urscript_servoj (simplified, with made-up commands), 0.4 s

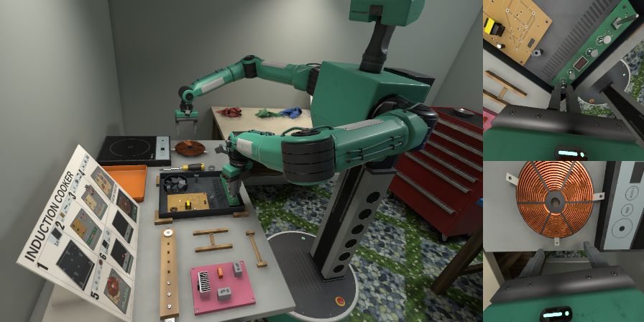R joints 87 58 -111 73 95 -67 -85, 636 -517 68, 0 0 -100, 99 17 0, 80. L joints 89 21 -112 106 82 -69 27, 490 32 79, -1 1 -100, -86 -51 0, 11. Torso joints 682. Base. Camera 724 765 661, -27 -82 -50, -96 24 12
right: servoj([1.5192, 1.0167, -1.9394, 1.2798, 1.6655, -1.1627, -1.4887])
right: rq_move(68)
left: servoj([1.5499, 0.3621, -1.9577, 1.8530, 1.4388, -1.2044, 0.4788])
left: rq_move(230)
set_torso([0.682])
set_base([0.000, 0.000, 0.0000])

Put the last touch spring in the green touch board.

left: servoj([1.5224, 0.3565, -1.9698, 1.8351, 1.4109, -1.1882, 0.4790])
left: rq_move(255)
set_base([0.000, 0.000, 0.0001])
